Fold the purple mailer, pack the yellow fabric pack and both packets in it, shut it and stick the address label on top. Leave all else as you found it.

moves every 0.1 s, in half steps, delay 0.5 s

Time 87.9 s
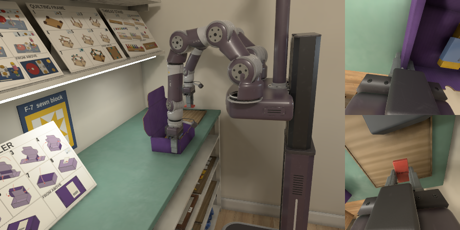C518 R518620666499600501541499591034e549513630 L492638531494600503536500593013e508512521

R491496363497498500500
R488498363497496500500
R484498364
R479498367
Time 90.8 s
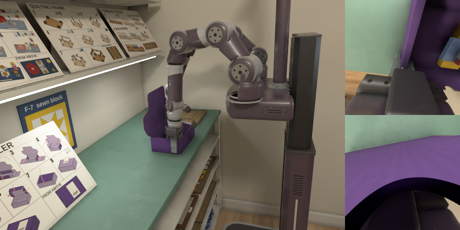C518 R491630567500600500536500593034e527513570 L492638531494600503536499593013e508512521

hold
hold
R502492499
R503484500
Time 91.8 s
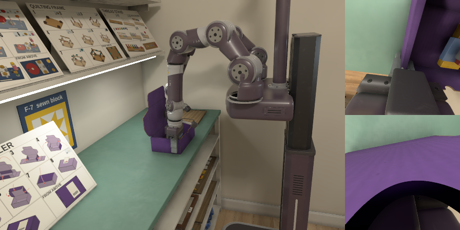C518 R492628568500600500536500593046e528509570 L492638531494600503536499593013e509512521

R499370516507500512500
R491370504507500512493
R481376495507500512500
R471384492506502511495
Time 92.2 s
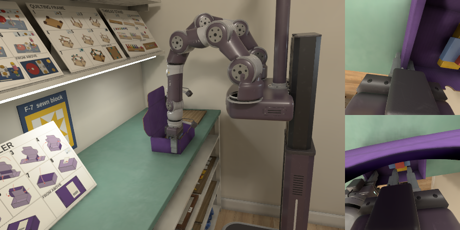C518 R494604572495600501536500593025e541489573 L492638531494600503536500593013e508512521

R450410493503502508500
R429442499501500504500
R425488504501500502500
R439526506
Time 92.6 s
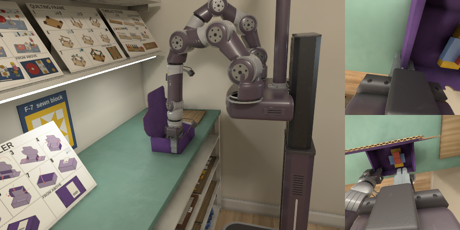C518 R494577574485599506535500594003e556475574 L492638531494600503536500593013e508512521

R466538506
R488530501
R500520500
R503516500
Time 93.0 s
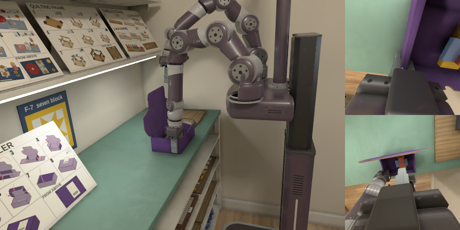C518 R482561574481598508536500593000e553475573 L492638531494600503535500594013e508512521

R503510500
hold
hold
R509508498
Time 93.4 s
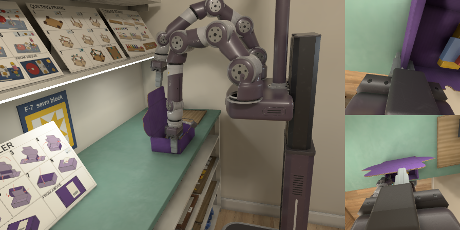C518 R475568575481598508536499593000e548479573 L492638531494600503536499593013e508512521

R516508495
R524510492
R528512491
R530516490
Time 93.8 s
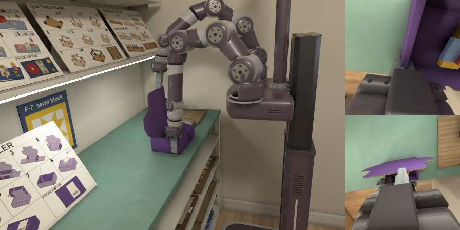C518 R475569575480598508536500593000e547479573 L492638531494600503535500594013e508512521

R531518488
R533522490
R530526490
R530530490
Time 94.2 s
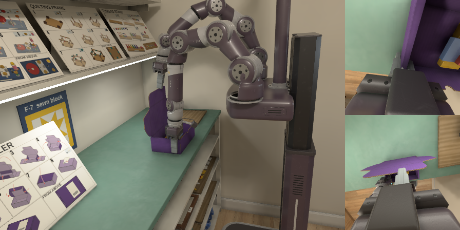C518 R478569573479598508536500593000e550478573 L492638531494600503535500594013e508512521

R528532491
R530532490
R530526490
R530526490
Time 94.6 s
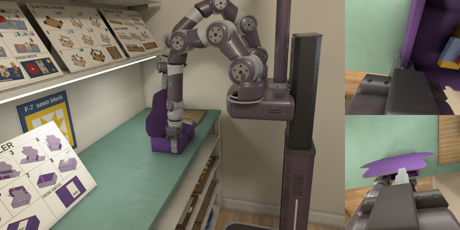C518 R484570571479597508536500593000e554476572 L492638531494600503535500594013e508513522

R528532491
R524540492
R518546494
R509548498
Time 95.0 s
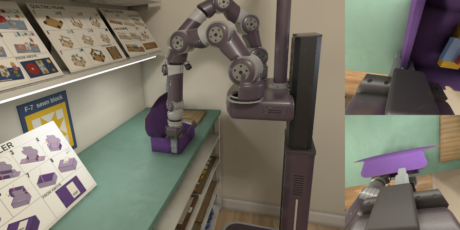C518 R489573569480598508536500593000e556475571 L492638531494600503535500594013e508513521

R501548502
R495542504
R494534505
R492524506
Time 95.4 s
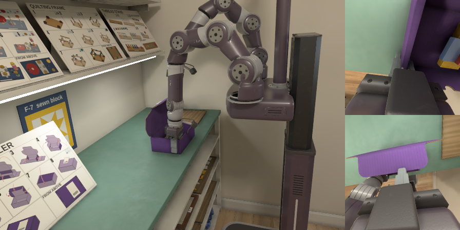C518 R495580567480598508536500593000e555477570 L492638531493600503536500593013e509513521

R492518506
R495510504
hold
hold
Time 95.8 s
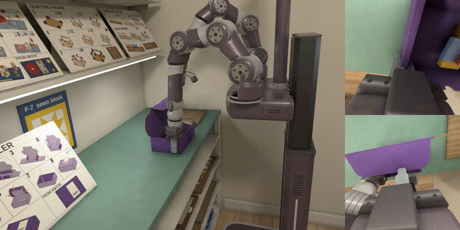C518 R494589567480598508536500593000e550481569 L492638531493600503536499593013e509512521

R510476500 L503500500500500500527
R516454498
R513462497
Re507492500 Le511504494
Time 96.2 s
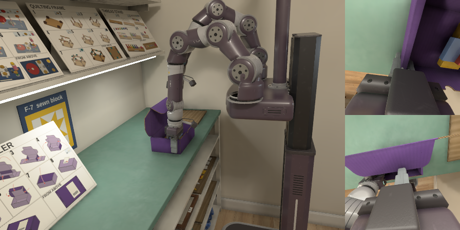C518 R493592568480598508536499593000e548483569 L492638531493600503536499593013e509512521

hold
R505492504500498500500 L502494499499500496500e500500497
R513474513500496500500 L506486498498500484500
R518460524500492500510 L509476498501500474500
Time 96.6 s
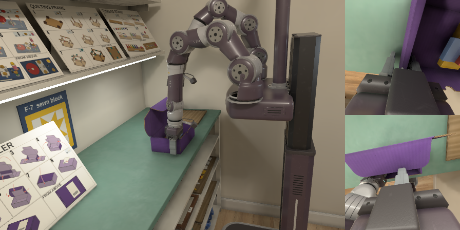C518 R494587568480598508536500593000e553479570 L492638531494600503536499593040e509513521

R521460537499470498508e520488510 L507458500516500478500e486470465
R522462549496446498503e535478536 L503438500530504487500
R523466556494434499500 L497424500532528498500
R522470559496430501507 L494416495523554507500
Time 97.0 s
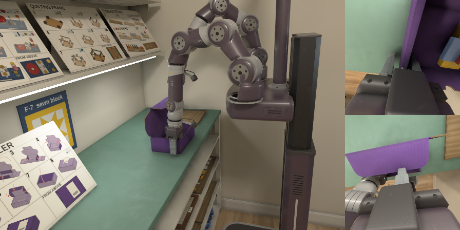C518 R495585568480598508535500594000e554477570 L492637531496600502535499593040e509512520

R520474563497430502500 L487414483518568514500
R517480565498432504506 L478418469515572516500
R511486564498432507500 L473424458515574519500
R505494562497434510505 L466426453516574521500
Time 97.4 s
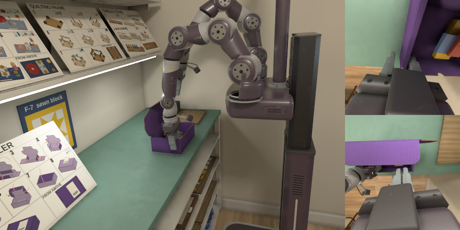C518 R499577577480598501509501600013e562472577 L492628530509598515537483591040e511504510

R497506558497436510500 L460428458514574522500
R486518551499438511506 L454432467514572522500
R478532540498440514500 L445442487513570523500
R470538530498442517503 L438452507513566523500
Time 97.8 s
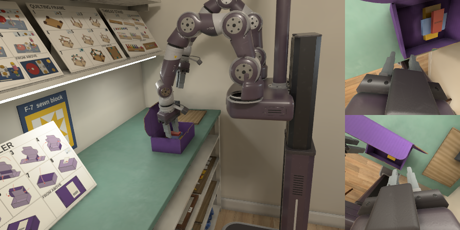C518 R502572590479597488461503592026e565471585 L489611526508597524577478560040e518494500

R469540522498450514500 L435464524513564523500
R469540516500462513500 L437472533513556523500
R471538512499478508500e480524513 L444478535508536517500e465510514
R477534510 L453482534504516509500e467508516
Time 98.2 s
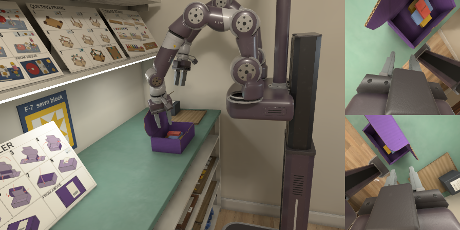C518 R500574602480595476424500565037e559477594 L480596519508594532599488511040e520490494

R486520505 L473488521e479506509
R496508501 L490496507e492504503
Le498502501
R505498496501500502500
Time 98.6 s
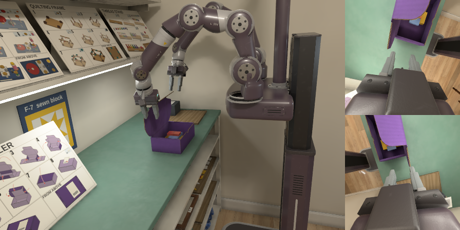C518 R493583606481593468407493537040e551485600 L466589525508593537595505468040e514492495

hold
L502498499
R498502501 L501502502
R494520495499500498500 L503520510499502498500
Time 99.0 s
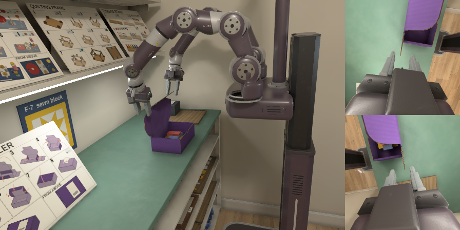C518 R491587607481593467407493536040e548488602 L461588529507592538593507465040e512493497

R487540490498500494500 L502540519496502495500
R483548488498502494500 L500548523498502494500
R486542491499502496500 L500542520499500496500
R492524493499500498500 L504524512
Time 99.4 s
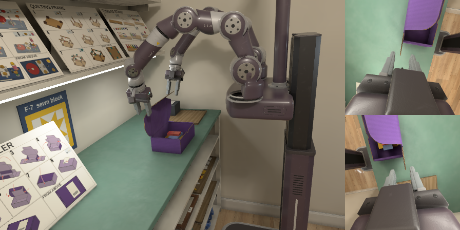C518 R491587607480593468407492536040e548488601 L461588528507592538593507465040e512493497

L505506504
hold
R504498499501500502460 L503498498500500500460
hold
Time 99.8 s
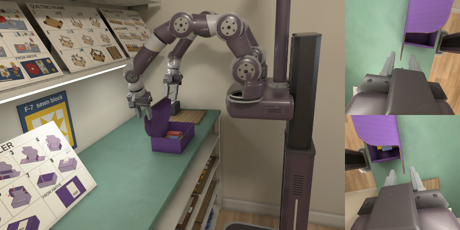C518 R487595605483593467407496536040e542495602 L460596532511593536593503463040e507499500

hold
hold
hold
hold
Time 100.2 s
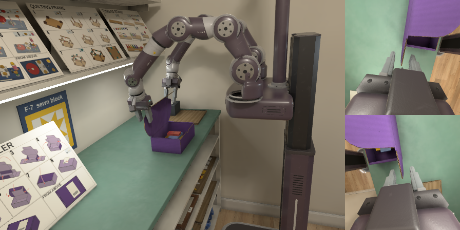C518 R487597605484593466407497536040e542496603 L461598533511593536593503464037e507500500

R508498497500516500500 L509498498500486500500
R514498492498534501500 L515498496500468500500
R520498487498550501500 L522500496501450502500
R522498483497562500500 L529500498503438500500
R523498477497570500500 L534498502502430499500
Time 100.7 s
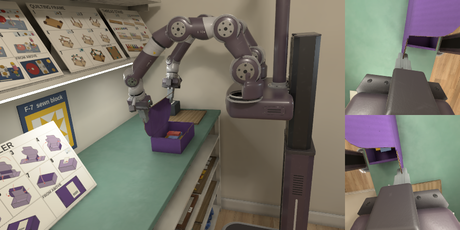C518 R487597605484593466407497536002e542496603 L461598533511593536593503464002e506500500

R522498473497574500500 L534498504502426499500
R517498469497576500500 L533500510503426498500
R513500467497576500500 L532500516503426498500
R510500467497574500500 L530500520503424498500
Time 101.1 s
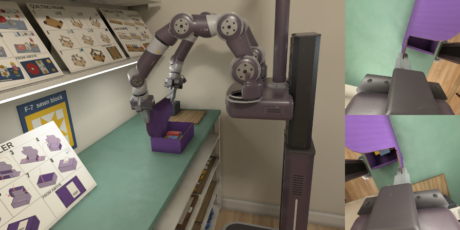C518 R489597604476592470416496555002e545492601 L463598533503592538599503484002e511497499

R507500467497572500500 L527500522503426498500
R503500468497570502500 L522500526503430498500
R498500471497566502500 L519500525503434498500
R496498475498556501500 L515500523503442498500
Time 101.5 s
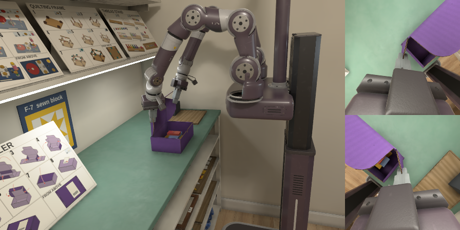C518 R493597599463592485456497590002e551487594 L469598533483592536593503536002e521491500

R494498479498546501500 L510500520503454498500
R495498486498530501500 L507500515503470500500
hold
R504496502500486500500 L502498496502514499500
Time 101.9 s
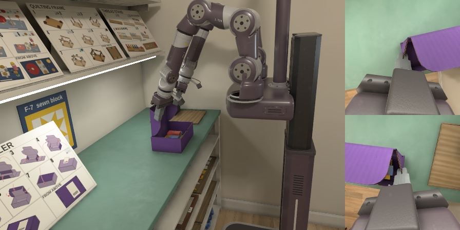C518 R494597593460592505510498599002e553485584 L474598537467592523560502580002e526487506

R507498512502464499500 L496498485500538500500
R509498521502442499500 L491498479498558501500
R508498527502430499500 L486498475497570502500
R505498526502424499500e511508544 L483498475497574502500e496524452
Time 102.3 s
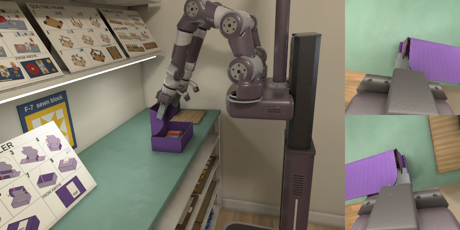C518 R493597589464591518543500590002e549484577 L476598541461591511529501596002e525484515

R502498526502428499500e496506544 L483498478497570502500
R501500517503454500500 L487498487498546501500
hold
hold
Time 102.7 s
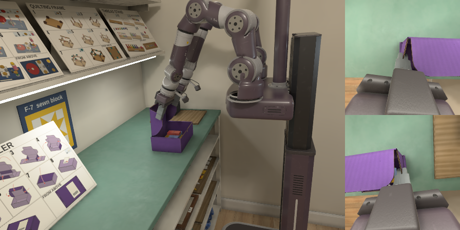C518 R494597592460592507515500599002e553485584 L475598538466592522556500583002e527487506

R505498496500498500500
R503498498
hold
R500498497500498500528 L501498502500502500528
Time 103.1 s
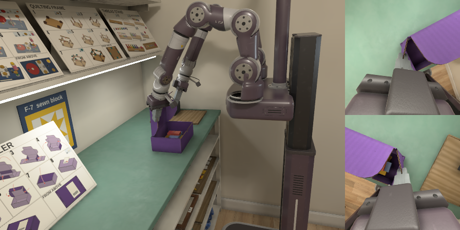C518 R494597597461592492475498597002e553486590 L471598534477592532584502554002e524490501

hold
R502498499
hold
R503494500 L503494498
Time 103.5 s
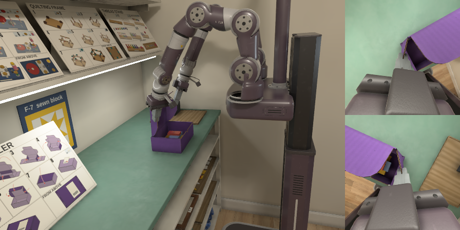C518 R494597597461592492475498597002e553486590 L471598534477592532584502555002e524490501

R514472502 L508472491
R524448505 L514448482
R529438505 L519438478
R528440504497502500513 L519440478500498497513
